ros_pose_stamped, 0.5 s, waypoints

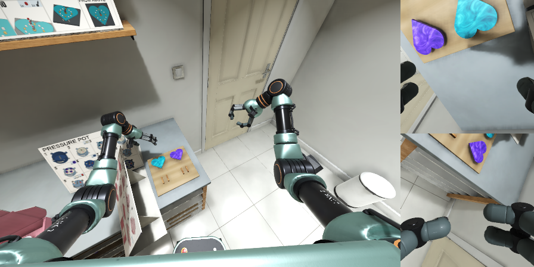R 625 -202 1155, 12 60 -79, 44 68 58, 28, tips 0 -23 130, 12 22 131, -12 23 131. L 625 286 1005, 19 -26 -95, 7 97 -25, 99, tips 0 59 145, 12 -58 147, -12 -57 147. Base. Head -3 48. Camera 134 -4 1620, 67 -3 -75, -5 -100 0
right_pose: {position: {x: 0.6246, y: -0.2018, z: 1.1547}, orientation: {x: -0.234, y: -0.918, z: -0.321, w: 0.014}}
right_gripper: {position: 0.0285}
right_thumb: {thumb_x: 0.0000, thumb_y: -0.0233, thumb_z: 0.1298}
right_index: {index_x: 0.0115, index_y: 0.0219, index_z: 0.1310}
right_middle: {middle_x: -0.0115, middle_y: 0.0226, middle_z: 0.1309}
left_pose: {position: {x: 0.6247, y: 0.2865, z: 1.0048}, orientation: {x: 0.024, y: 0.986, z: -0.129, w: 0.101}}
left_gripper: {position: 0.0990}
left_thumb: {thumb_x: 0.0000, thumb_y: 0.0586, thumb_z: 0.1454}
left_index: {index_x: 0.0115, index_y: -0.0576, index_z: 0.1468}
left_middle: {middle_x: -0.0115, middle_y: -0.0573, middle_z: 0.1469}
base: {forward: 0.0000, left: 0.0000, turn_left: 0.000}
head: {pan: -0.051, tilt: 0.839}

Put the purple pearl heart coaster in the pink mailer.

right_pose: {position: {x: 0.6244, y: -0.2025, z: 1.1547}, orientation: {x: -0.234, y: -0.918, z: -0.321, w: 0.014}}
right_gripper: {position: 0.0280}
right_thumb: {thumb_x: 0.0000, thumb_y: -0.0229, thumb_z: 0.1298}
right_index: {index_x: 0.0115, index_y: 0.0218, index_z: 0.1309}
right_middle: {middle_x: -0.0115, middle_y: 0.0227, middle_z: 0.1308}
left_pose: {position: {x: 0.6380, y: 0.1363, z: 0.8878}, orientation: {x: 0.099, y: 0.989, z: -0.009, w: 0.112}}
left_gripper: {position: 0.0996}
left_thumb: {thumb_x: 0.0000, thumb_y: 0.0585, thumb_z: 0.1453}
left_index: {index_x: 0.0115, index_y: -0.0582, index_z: 0.1467}
left_middle: {middle_x: -0.0115, middle_y: -0.0583, middle_z: 0.1468}
base: {forward: 0.0002, left: 0.0000, turn_left: 0.000}
